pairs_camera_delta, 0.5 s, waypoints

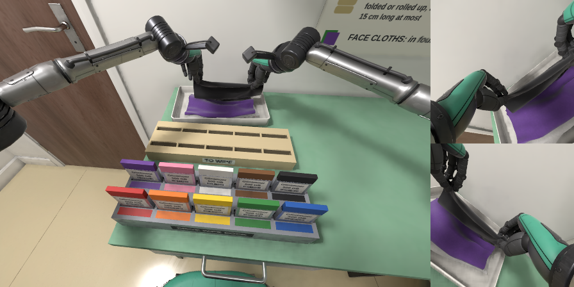R 127 -195 579, -10 49 87, -16 -87 47, 0, tips 16 43 122, 21 57 125, 4 56 124, -12 61 121, -27 55 109. L -59 -221 585, 10 49 87, -18 87 -47, 0, tips 15 -41 124, 21 -55 126, 4 -55 125, -13 -49 121, -28 -51 109. Base. Head 0 38. Camera 1217, 0 -64 -77

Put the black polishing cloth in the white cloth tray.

R: position x=-1 y=+26 z=+2 rotation rx=+2.3 ry=+0.0 rz=+0.0 thumb thumb_x=+1 thumb_y=+10 thumb_z=-4 index index_x=-1 index_y=-8 index_z=-3 middle middle_x=+0 middle_y=-1 middle_z=-1 ring ring_x=+0 ring_y=+1 ring_z=+0 little little_x=+0 little_y=+0 little_z=+0 | L: position x=-1 y=+36 z=+0 rotation rx=+2.4 ry=+0.0 rz=-0.1 thumb thumb_x=+0 thumb_y=-5 thumb_z=-2 index index_x=+0 index_y=+4 index_z=-1 middle middle_x=+0 middle_y=+1 middle_z=+0 ring ring_x=+0 ring_y=+0 ring_z=+0 | base forward=+0 left=+0 turn_left=+0.0
